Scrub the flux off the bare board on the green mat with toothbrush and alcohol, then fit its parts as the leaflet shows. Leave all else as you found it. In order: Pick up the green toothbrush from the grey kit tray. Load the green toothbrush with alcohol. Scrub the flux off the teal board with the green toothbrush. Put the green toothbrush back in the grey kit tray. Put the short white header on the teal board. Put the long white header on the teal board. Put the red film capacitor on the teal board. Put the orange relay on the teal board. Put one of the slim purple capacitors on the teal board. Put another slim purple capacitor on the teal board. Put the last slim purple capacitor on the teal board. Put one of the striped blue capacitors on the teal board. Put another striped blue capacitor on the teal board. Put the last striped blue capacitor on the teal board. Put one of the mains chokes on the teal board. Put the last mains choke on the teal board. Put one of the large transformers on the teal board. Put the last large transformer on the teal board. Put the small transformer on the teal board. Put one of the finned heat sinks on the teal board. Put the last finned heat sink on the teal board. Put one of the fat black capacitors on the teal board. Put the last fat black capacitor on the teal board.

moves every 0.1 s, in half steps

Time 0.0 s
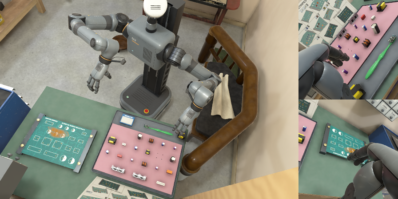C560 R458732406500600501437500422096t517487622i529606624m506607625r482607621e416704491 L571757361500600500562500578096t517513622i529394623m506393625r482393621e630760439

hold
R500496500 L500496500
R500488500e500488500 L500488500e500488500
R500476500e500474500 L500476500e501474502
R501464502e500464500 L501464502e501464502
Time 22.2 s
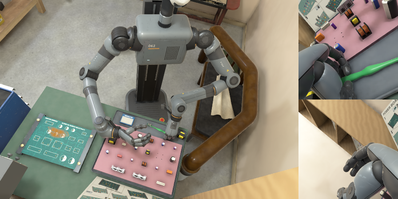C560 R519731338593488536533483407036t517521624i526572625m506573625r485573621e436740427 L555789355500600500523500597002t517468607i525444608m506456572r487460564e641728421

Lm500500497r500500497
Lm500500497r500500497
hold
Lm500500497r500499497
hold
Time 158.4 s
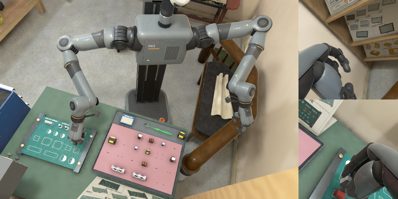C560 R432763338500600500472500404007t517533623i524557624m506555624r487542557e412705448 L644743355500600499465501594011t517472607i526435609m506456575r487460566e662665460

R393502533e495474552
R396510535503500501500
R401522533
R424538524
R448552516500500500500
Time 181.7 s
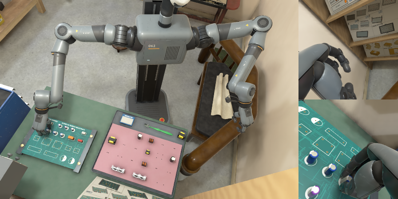C560 R382779354500600499473499404010t516532624i524558625m506558625r486543556e410694457 L644743355500600499465501594011t517472607i526435609m506456575r487460566e662666460

Rt500498500i500502500m500502500
R500500500t500498500i500503500m500503500
R500488500t500492500i501510500m500509500r500498504
R500474500t500488500i501514500m500514500r500497506
R504452501i501513500m500512500r500498508
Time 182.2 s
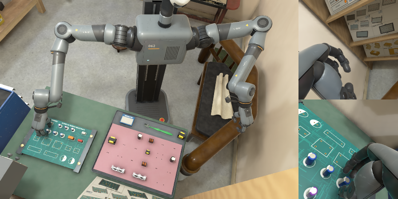C560 R382775354500600498473499404032t516522624i526570625m506570625r487540561e410692457 L644743355500600499465501594011t517472607i526435609m506456575r487460566e662666460

R513434500m500507500
R541430498r500500504e503498530
R572440496e506530538 Le500498500
R594460494e507540529
R605482492r500500501e505528515
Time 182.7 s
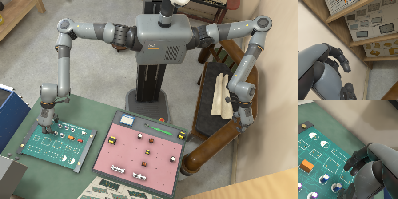C560 R399760353500600498473498404040t516519624i526575625m506575625r487540566e411694465 L644743355500600499465501594011t517472607i526435609m506456575r487460566e662666460

R608496491502500499500
R611500493
R611500493
R612500488
R609500472e493496444
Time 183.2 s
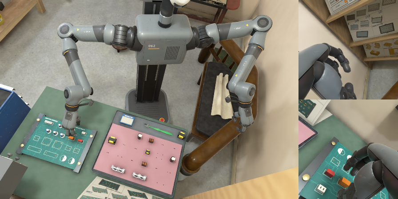C560 R429760350500600499472499404040t516518624i526575625m506575625r487540567e411698462 L644743355500600499465501594011t517472607i526435609m506456575r487460566e662665460

R604500457
R601500454
R600500458
R602500464
R606498469499502498500
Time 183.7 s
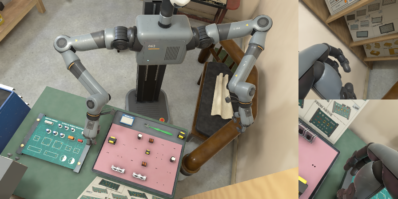C560 R456761339500600500472500404040t516518624i526575625m506575625r487540567e411699440 L644743355500600499465501594011t517472607i526435609m506456575r487460566e662665460

R610498476
R612500482
R612500488
R611498494
R611498501
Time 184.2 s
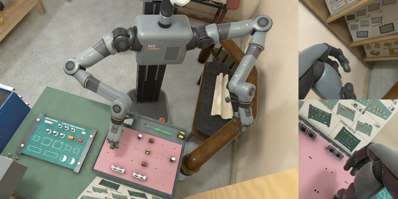C560 R486760335500600499471500404040t516518624i526575625m506575625r487540567e422718420 L644743355500600499465501594011t517472607i526435609m506456575r487460566e662665460

R611500505502500499500
R609500512e561530435
R610500518e563520439
R608504525e569526447
R603512529e572532456
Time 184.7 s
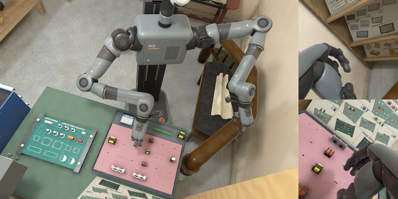C560 R516761340500600500471500404040t516518624i526575625m506575625r487540567e440728403 L644743355500600499464501593011t517472607i526435609m506456575r487460566e662666460

R584526528
R564538524
R536544516
R517540507
R505524503
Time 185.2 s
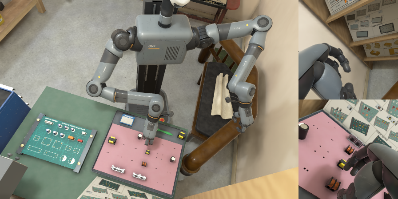C560 R528771344500600500472500404040t516518624i526575625m506575625r487540567e451734400 L644743355500600499465501594011t517472607i526435609m506456575r487460566e662665460

hold
hold
hold
R508522498t501506500i499494500m500495500
R515542495500502500500
R511544496t500506500i499493500m500495500
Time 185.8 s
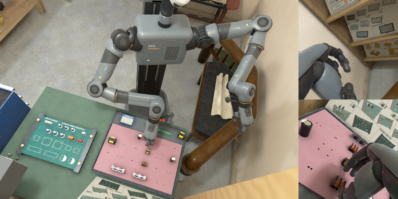C560 R530775343500600500471500404032t517522624i526571625m506571625r487540567e453736401 L644743355500600499465501594011t517472607i526435609m506456575r487460566e662665460

R504534499t500505500i499493500m500494500e504502501
R500522500t500505500i499493500m500495500
R500512500t500505500i499493500m500494500
Rt500505500i499493500m500494500
Rt500501500i500497500m500494500
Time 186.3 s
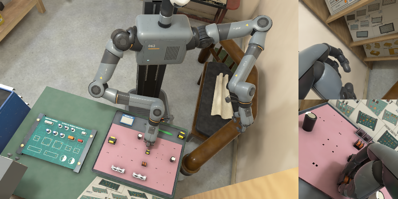C560 R530781343500600500471500404017t517529624i525561626m506563625r487540567e453737401 L644743355500600499465501594011t517472607i526435609m506456575r487460566e662665460

Rt500505499i500497499m500499499
Rt501511497i500494498m500497498r500500498
Rt502517495i499492497m500495497r500500497
Rt502517495i499491497m500493497r500500497
Rt502517495i499490497m500492497r500500497
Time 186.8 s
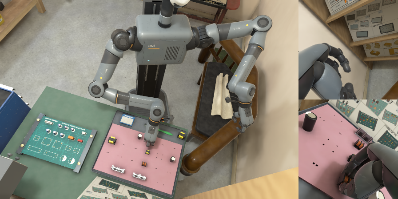C560 R530781343500600500471500404014t517531624i525560625m506562625r487540564e453737401 L644743355500600499465501594011t517472607i526435609m506456575r487460566e662665460

Rt501514496i499491497m500493497r500500497
R500498500t501512497i499493498m500494498r500500497
R500492500r500500497
R500482500
R498466501r500501497
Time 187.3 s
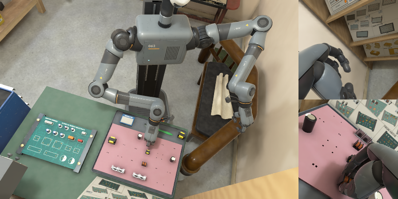C560 R530779343500600500471500404014t517530624i525560625m506562625r487540559e453736401 L644743355500600499465501594011t517472607i526435609m506456575r487460566e662665460

R494450500
R477438493
R455436485r500501499
R428452477e446466508
R407474470
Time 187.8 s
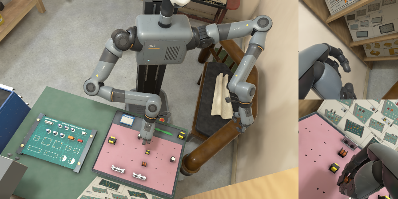C560 R521765340500600500471500404014t517530624i525560625m506562625r487542557e446731401 L644743355500600499465501594011t517472607i526435609m506456575r487460566e662665460

R394488470
R390496476t502514496i499492497r500501500
R390500482t502516495i499491497m500493497e428456552
R389500487500498500500t502517495m500492497
R389498493
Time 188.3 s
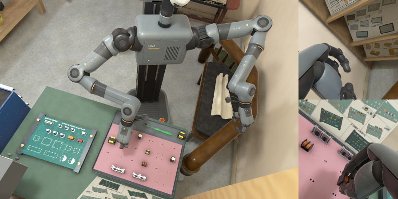C560 R492764334500600501471501404014t517530624i525559625m506562625r486543557e426720414 L644743355500600499465501594011t517472607i526435609m506456575r487460566e662665460

R388498497
R389500495
R390500490e461434550
R391500486
R392500483
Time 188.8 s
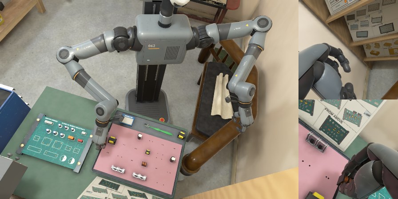C560 R462763332501600501472501404014t517530624i525559625m506562625r486543557e414704429 L644743355500600499465501594011t517472607i526435609m506456575r487460566e662666461

R390500482
R390500482
R392508482
R396520482e496476508
R419538488e499502504
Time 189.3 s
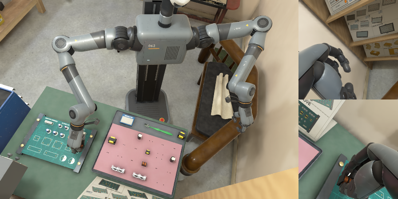C560 R433766328501600501472501404014t517530624i525559625m506562625r486543557e412693435 L644743355500600499465501594011t517472607i526435609m506456575r487460566e662665460

R447552491
R474550496
R491534499
R501518502500498500500t502515496i499492497m500493497
Rt502512497i499493498m500494498
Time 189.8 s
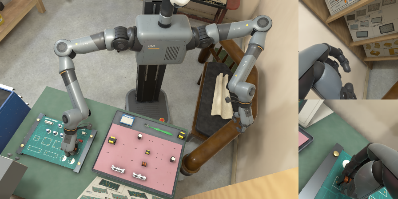C560 R425776327501600501472501404014t517530624i525559625m506562625r486543557e412700434 L644743355500600499465501594011t517472607i526435609m506456575r487460566e662665460

hold
hold
R499502498500510500500
R499506498499518498500
R500506500499514498500
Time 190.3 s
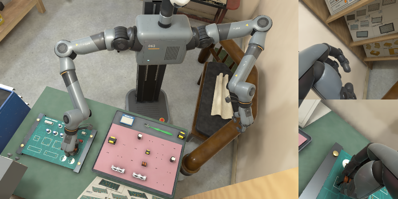C560 R425777326501600501466501406014t517530624i525560625m506562625r486543557e413702434 L644743355500600499465501594011t517472607i526435609m506456575r487460566e662665460

R500504500
R498504501
R497504499
R500504500
hold
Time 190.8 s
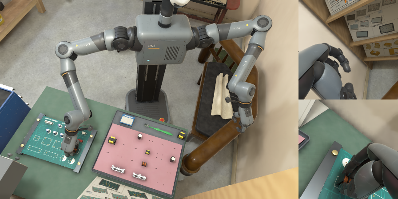C560 R425778326502600500464501407014t517530624i525560625m506562625r486543557e413703434 L644743355500600499465501594011t517472607i526435609m506456575r487460566e662665460

R501502502
hold
hold
R500500500
Rt500510497i500495498m500496498
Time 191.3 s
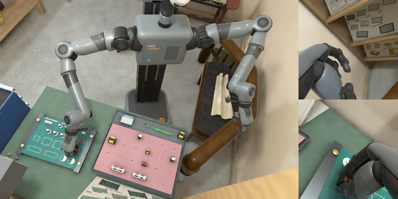C560 R425778326502600500464501407014t517530624i525560625m506562625r486543557e413703434 L644743355500600499465501594011t517472607i526435609m506456575r487460566e662665460

R500502500t500503499i500498499m500499499
R500504500t500499500i500501500m500501500
R500504500i500501500m500501500
Rt500499500i500502500m500502500
Rt500498500i500503500m500503500
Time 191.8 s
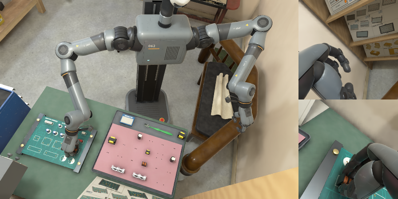C560 R425779326502600500464501407019t517528624i525562625m506564625r486543557e413704434 L644743355500600499465501594011t517472607i526435609m506456575r487460566e662665460

R500498500t500495500i501507500m500505500r500499501
R500490500t500490500i501512500m500510500r500499505
R502476499i501511500m500509500r500497507
R503454501t500495500r500498507
R508436500
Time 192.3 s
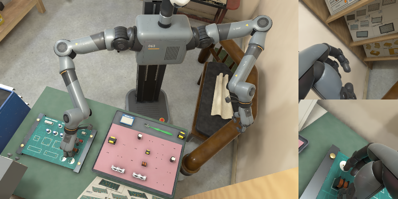C560 R425772326502600500464501407040t517518624i526575625m506575625r487540564e412700434 L644743355500600499465501594011t517472607i526435609m506456575r487460566e662665460

R534432496500498500500r500500503
R562438491
R585460484503498501500t500501500
R597482482503498501500e513534462
R602494483500496500500
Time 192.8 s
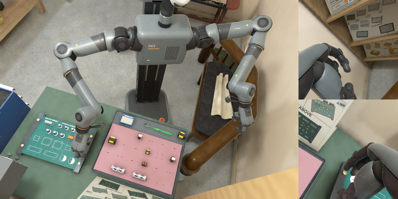C560 R445760323501600501466501406040t517519624i526575625m506575625r487540567e413700429 L644743355500600499465501593011t517472607i526435609m506456575r487460566e662665460

R602498483
R602500483500498500500
R603498482500498500500
R603500482
R603500482500498500500
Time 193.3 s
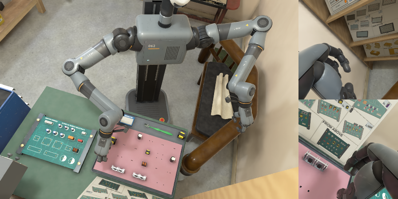C560 R473760318501600501467501405040t517519624i526575625m506575625r487540567e423713415 L644743355500600499465501594011t517472607i526435609m506456575r487460566e662665460

R602500483500496500500
R602500485e555526443
R602500485500498500500e559520442
R602500483
R602506483498498501500
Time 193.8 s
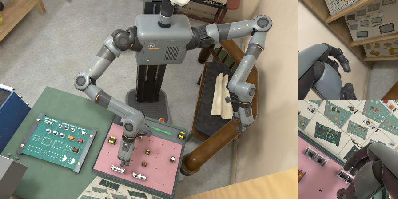C560 R501760313500600501469501405040t517519624i526575625m506575625r487540567e438721399 L644743355500600499465501594011t517472607i526435609m506456575r487460566e662665460

R598514484
R580528488500498500500
R562538491
R536542495
R514538498
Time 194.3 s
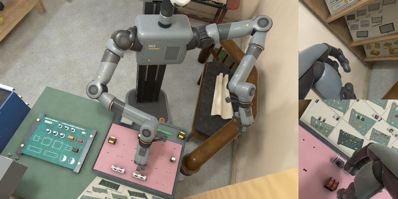C560 R518769310500600501471501404040t517519624i526575625m506575625r487540567e454726391 L644743355500600499465501594011t517472607i526435609m506456575r487460566e662665460

R502522499
hold
hold
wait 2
R510522497t500506500i499493500m500494500e505498496
R517544495498498501500e516506497
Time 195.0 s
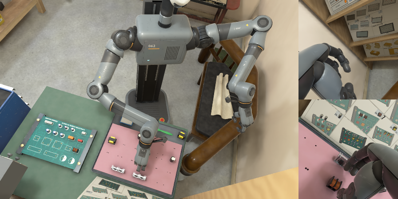C560 R518773310500600501471501404037t517520624i526574625m506574625r487540567e455727391 L644743355500600499465501594011t517472607i526435609m506456575r487460566e662665460

R513544496t500506500i499493500m500494500
R504536499t500505500i499493500m500494500
R498522501t500505500i499493500m500494500
R498510501t500505499i499492499m500494499
R500502500t500506499i499492499m500494499
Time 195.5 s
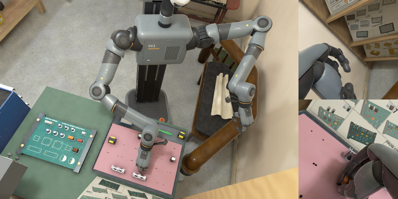C560 R520781310500600500472500404018t517528624i525562625m506564625r487540567e457729392 L644743355500600499465501594011t517472607i526435609m506456575r487460566e662666460

Rt500501500i500498500m500495500
Rt501506498i500497498m500498499
Rt502513497i500494498m500497498r500500497
Rt502518495i499492497m500495497
Rm500494497r500500497
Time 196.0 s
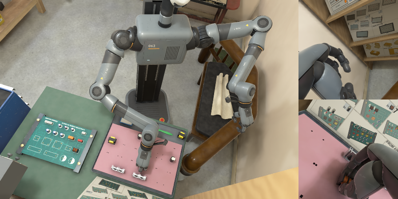C560 R520781310500600500472500404015t517530624i525560625m506562624r487540564e457729392 L644743355500600499465501594011t517472607i526435609m506456575r487460566e662666460

Ri499491497m500492497r500500497
R500500500r500500497
Rm500493497r500500497
R500494500
R500484500r500501497
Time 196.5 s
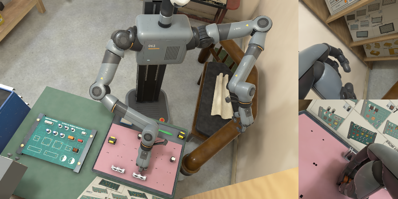C560 R520781310500600500472500404015t517530624i525560625m506562624r487540560e457729392 L644743355500600499465501594011t517472607i526435609m506456575r487460566e662666460

R500468500
R496452501
R482440503r500501499
R464436507
R437450513e444476515
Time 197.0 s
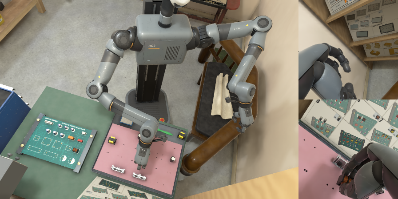C560 R516768310500600500472500404015t517530624i525560625m506562624r487542557e453726392 L644743355500600499465501594011t517472607i526435609m506456575r487460566e662666461

R413466517e428476531
R401484518e425478542
R399494519
R399498519
R400500516
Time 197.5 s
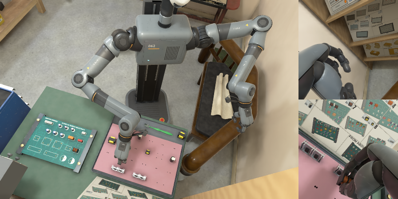C560 R491763315500600500472500404015t517530624i525560625m506562624r487542557e433720404 L644743355500600499465501594011t517472607i526435609m506456575r487460566e662665460

R398500517
R399500519
R399500519e448452556
R399500519
R397500520
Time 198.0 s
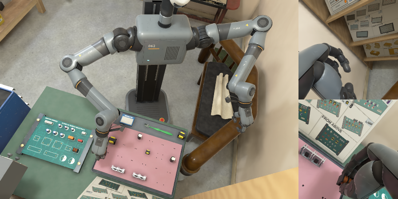C560 R463763320500600500472500404015t517530624i525560625m506562624r487542557e419709420 L644743355500600499465501594011t517472607i526435609m506456575r487460566e662665460

R399500519503498501500
R398498517
R398500517500500500500
R399500519e483432539
R401502518 Le500502500
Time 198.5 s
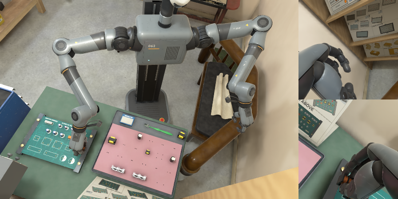C560 R436763326500600501472501404015t517530624i525560625m506562624r487542557e412693432 L644743355500600499465501594011t517472607i526435609m506456575r487460566e662665460

R401510518
R407524517
R428540512
R452550509
R476546505
